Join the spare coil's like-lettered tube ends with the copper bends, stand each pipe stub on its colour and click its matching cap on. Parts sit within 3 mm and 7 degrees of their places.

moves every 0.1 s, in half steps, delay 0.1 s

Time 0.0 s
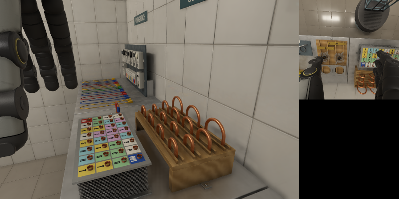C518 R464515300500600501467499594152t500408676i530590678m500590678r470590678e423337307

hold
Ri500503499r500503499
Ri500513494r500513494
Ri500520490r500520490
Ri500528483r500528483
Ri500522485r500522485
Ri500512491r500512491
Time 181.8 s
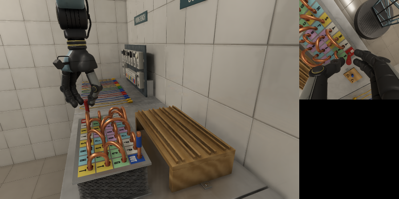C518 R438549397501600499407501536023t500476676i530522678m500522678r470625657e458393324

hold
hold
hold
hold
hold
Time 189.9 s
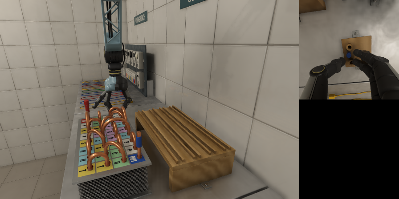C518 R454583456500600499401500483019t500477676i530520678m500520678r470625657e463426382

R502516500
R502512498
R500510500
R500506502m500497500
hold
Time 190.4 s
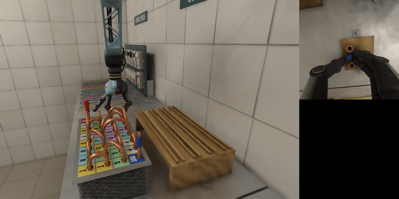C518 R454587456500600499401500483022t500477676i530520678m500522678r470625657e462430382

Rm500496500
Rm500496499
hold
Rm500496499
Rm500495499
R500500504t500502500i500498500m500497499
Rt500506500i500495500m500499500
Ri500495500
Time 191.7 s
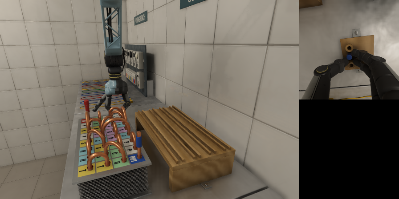C518 R454587457500600499401500483012t500487676i530515679m500522679r470625657e462430382

Rt500502498i500495498m500496498r500498502
Rt500502498i500494498m500495498r500493506
R502498502
R502480502502502500500i500496499m500496499r500492506
R504458498502504500500r500492506
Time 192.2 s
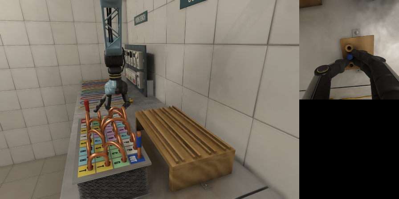C518 R454587457500600499401500483010t500489675i530513678m500522678r470619662e462430382

R509432483500506500500r500492506e510446467
R512420465498510500500r500492505e511436453
R517420447500514500500r500496503
R522424432500516500500r500498501
R527434422500520502500r500499500e503432424
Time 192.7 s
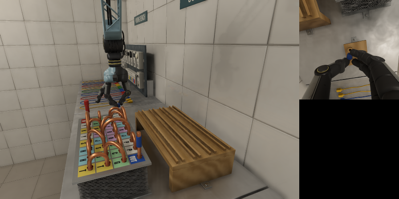C518 R457569448501600500400501492005t500489675i530511678m500518677r470609669e465415373

R529442416500522502500m500499500r500498501e500446412
R528450410498522502500r500498501e496450412
R530454408498522500500e493452416
R530460408498522500500e489456419
R532462406500522500500e483452419
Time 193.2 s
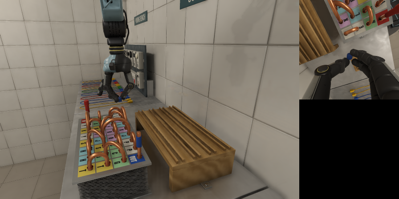C518 R465554425501600500401501512005t500489675i530511678m500517677r470607670e464399351

R532466404500522502500m500501500r500502499e481458419
R534466402498524502500e479464421
R534468404498522500500r500503498e475462421
R532474404500522500500e473470428
R532474402500522500500e469466426
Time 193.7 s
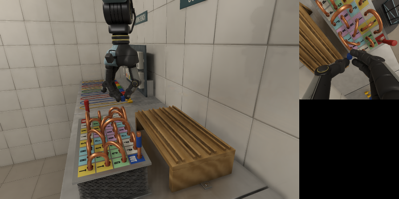C518 R474545399500600500406500533005t500490674i530511678m500518677r470609669e459388329

R532474402500522500500e467468426
R532474402498522500500e468476432
R532476402498522500500e466478434
R534478402500522500500e464480436
R534478400500522500500e464482440
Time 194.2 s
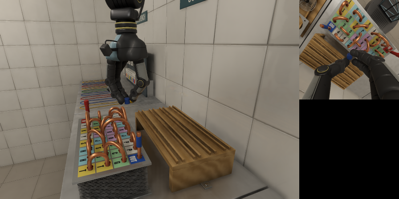C518 R483538373500600500414500552005t500490674i530511678m500518677r470610668e450380309

R534482400498520500500e464488440
R532488404498516502500r500501500
R529498416500512500500
R522506434500508500500
R512518461
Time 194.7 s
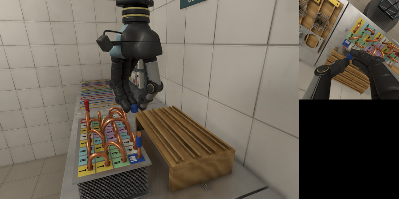C518 R491535348499600500423500564005t500490674i530511678m500518677r470611668e441378294

R505524484i500499500e501522490
R502518496
hold
hold
R500500502
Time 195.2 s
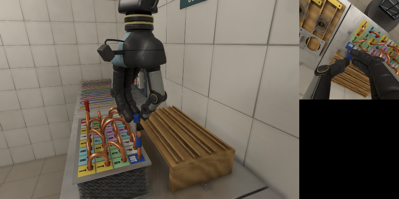C518 R492539345499600499424500565005t500490674i530511678m500518677r470611668e440382291

hold
hold
R502512500
R502524502
R502528502
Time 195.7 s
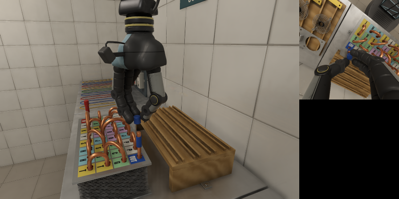C518 R493541345499600499424500565005t500490674i530511678m500518677r470611668e441382292

R502520500
R500514500
R500512500
R500512500
R500512500
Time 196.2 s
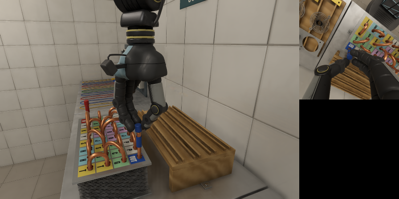C518 R493546345499600499424500565005t500490674i530511678m500518677r470611668e442386293

R498510502
R500508502
R500504500
R500502500
hold
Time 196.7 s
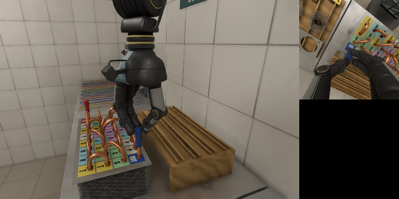C518 R493548345499600499424500565005t500490674i530511678m500518677r470611668e443388293

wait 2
Rt500499500i500499500
Ri500501500m500501500
hold
Rt500499500i500502500m500502500
Rt500498500i500502500m500502500
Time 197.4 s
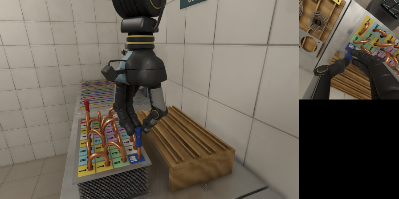C518 R493548345499600499424500565007t500489675i530512678m500519677r470611668e443388293

Rm500501500
Rt500498500i500502500r500502499
R500496500t500495501i500503500r500508494
R500488500m500499501r500510492e493494492
R498480498t500496501m500498501e494490494
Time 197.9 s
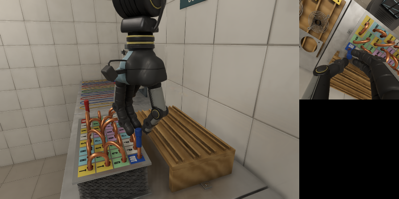C518 R493548345499600499424500565011t500486675i530515678m500520677r470614666e443388293

R496478496r500507494e492484495
R494482494t500503500i500496500r500505496e492484495
R489492491t500504500i500495500m500496500e491490493
R487498489t500504500i500495500m500495500e493494492
R489500489t500504500i500495500m500495500e496498494
